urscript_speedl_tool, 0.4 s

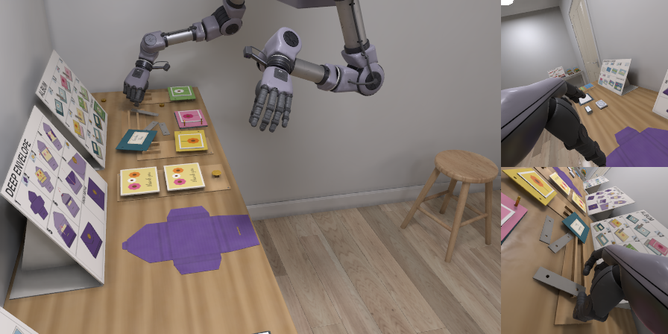R -416 709 1668, -21 98 -6, -14 -9 -99, 18, tips 16 23 108, 23 69 109, 5 44 74, -11 40 66, -27 37 59. L 25 452 987, -33 87 -36, -11 34 93, 96, tips 15 12 123, 26 -105 124, 5 -106 125, -16 -106 122, -40 -102 103. Base. Camera 752, 1 50 86, 100 -3 0

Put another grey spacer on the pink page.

speedl(in_tool([0.003, -0.001, 0.010, 0.00, 0.00, 0.01]), a=5) # right
rq_move(203) # right
set_thumb([0.000, 0.000, 0.000]) # right
set_index([0.000, 0.000, 0.000]) # right
set_middle([0.000, 0.000, 0.000]) # right
set_ring([0.000, 0.000, 0.000]) # right
set_little([0.000, 0.000, 0.000]) # right
speedl(in_tool([0.000, 0.000, 0.000, 0.00, 0.00, 0.00]), a=5) # left
rq_move(0) # left
set_thumb([0.000, 0.000, 0.000]) # left
set_index([0.000, 0.000, 0.000]) # left
set_middle([0.000, 0.000, 0.000]) # left
set_ring([0.000, 0.000, 0.000]) # left
set_little([0.000, 0.000, 0.000]) # left
set_base([0.000, 0.000, 0.000])
